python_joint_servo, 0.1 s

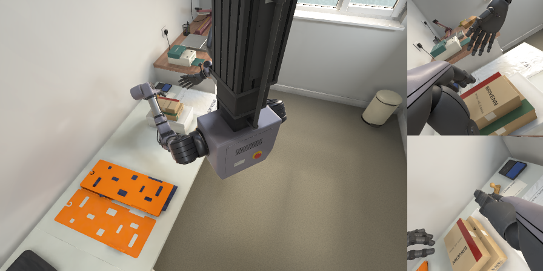R joints 56 -3 54 53 -83 41, 700 -34 296, -30 91 -29, 88 15 -45, 29, tips 55 104 74, 30 143 97, 5 153 102, -20 145 97, -44 122 85. L joints 45 1 87 34 -99 -27, 643 165 277, 1 -16 -99, -71 69 -12, 96, tips 15 21 119, 26 -111 122, 5 -115 120, -17 -115 117, -41 -110 97. Torso joints 630. Base. Camera -502 375 1259, 59 -26 -76, -45 -89 -4
right.servo_j([0.981, -0.048, 0.950, 0.920, -1.454, 0.715])
right.gripper.move(0.029)
right.move_thumb(0.055, 0.104, 0.074)
right.move_index(0.030, 0.143, 0.097)
right.move_middle(0.005, 0.153, 0.102)
right.move_ring(-0.020, 0.145, 0.097)
right.move_little(-0.044, 0.122, 0.085)
left.servo_j([0.782, 0.011, 1.521, 0.598, -1.724, -0.475])
left.gripper.move(0.096)
left.move_thumb(0.015, 0.021, 0.119)
left.move_index(0.026, -0.111, 0.122)
left.move_middle(0.005, -0.115, 0.120)
left.move_ring(-0.017, -0.115, 0.117)
left.move_little(-0.041, -0.110, 0.097)
torso.move(0.630)
base.move(0.000, 0.000, 0.000)

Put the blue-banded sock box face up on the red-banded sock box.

right.servo_j([0.982, -0.048, 0.949, 0.920, -1.454, 0.715])
right.move_ring(-0.020, 0.144, 0.098)
left.servo_j([0.767, 0.040, 1.565, 0.635, -1.755, -0.454])
left.move_thumb(0.015, 0.021, 0.118)
left.move_index(0.027, -0.114, 0.120)
left.move_little(-0.042, -0.109, 0.098)
